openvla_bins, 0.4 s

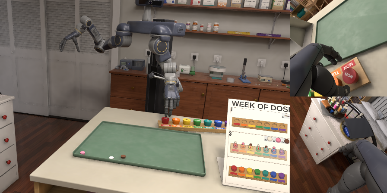R -536 -331 1735, -7 96 27, -93 3 -35, 96, tips 15 -12 123, 21 106 124, 4 106 125, -13 107 122, -28 104 102. L 112 78 1255, -7 96 27, -6 -27 96, 58, tips 15 -10 124, 24 -83 126, 6 -83 125, -10 -40 66, -21 -39 60. Base. Camera 1290, 7 -96 -27

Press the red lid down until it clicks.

128 128 128 128 128 128 255 128 128 128 128 128 128 128 128 128 128 128 128 128 128 128 177 88 118 127 166 139 155 128 128 128 128 128 128 128 128 128 128 128 128 128 128 128 128 128 128
